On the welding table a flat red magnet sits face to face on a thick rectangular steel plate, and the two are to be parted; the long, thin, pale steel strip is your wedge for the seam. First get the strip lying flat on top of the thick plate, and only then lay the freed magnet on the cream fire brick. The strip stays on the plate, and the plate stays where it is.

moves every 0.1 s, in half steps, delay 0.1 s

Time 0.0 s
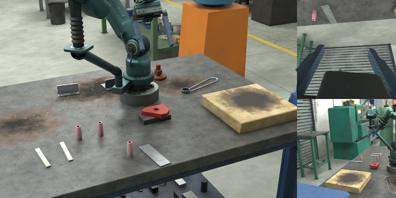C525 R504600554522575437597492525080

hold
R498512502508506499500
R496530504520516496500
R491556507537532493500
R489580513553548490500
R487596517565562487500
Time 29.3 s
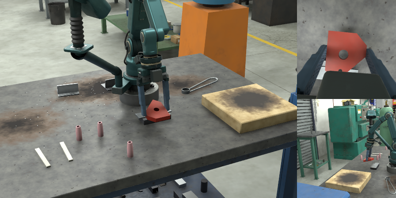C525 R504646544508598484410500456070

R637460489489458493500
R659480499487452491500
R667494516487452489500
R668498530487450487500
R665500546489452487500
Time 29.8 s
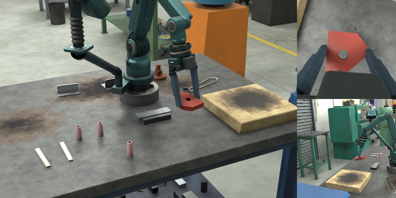C525 R535641544518596480428499430070

R661498562491452485500
R656498577491454485500
R649498589493456485500
R638502600495458486500
R624510603497460486500
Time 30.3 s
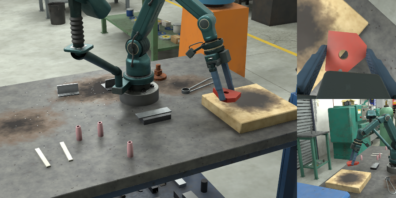C525 R566641559532593482454499411070

R591532584497468488500
R557550557499480492500
R528556530500490496500
R511548513
R504536504500498498500
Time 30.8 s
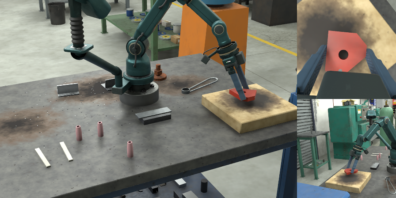C525 R579649570539591486467500406070

R500526502
R498518500
R498512500
hold
R500500500500500500500
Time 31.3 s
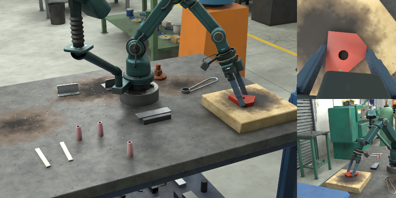C525 R579653570540591486467500405070

hold
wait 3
R500500500
R500502500
hold
hold
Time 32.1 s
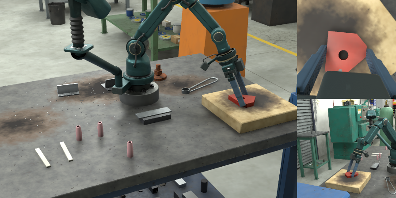C525 R578653571539591487467500405070

hold
R500498500
hold
hold
hold
R500500500500500500511
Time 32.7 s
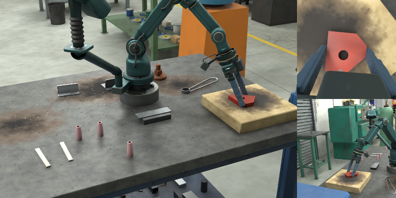C525 R578653571539591486467500405070

hold
hold
hold
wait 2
R490480503
R479458506
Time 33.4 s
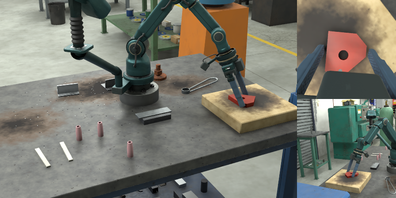C525 R578653571539591486467500405080

R467428509
R461412513
R463414513
R469428511
R479456506
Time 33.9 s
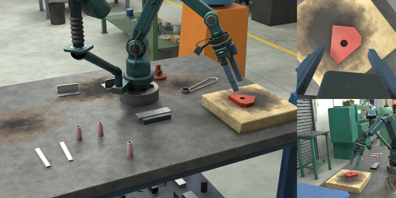C525 R571637573540591486467500405080

R490478503
hold
hold
hold
hold
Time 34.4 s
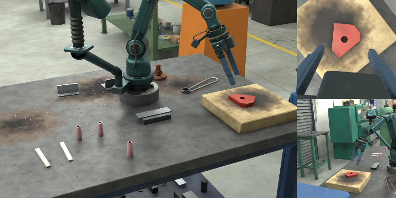C525 R570634574539591486467500405080

hold
hold
hold
hold
hold
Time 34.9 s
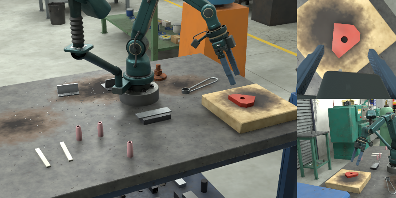C525 R570634574539591486467500405080

done
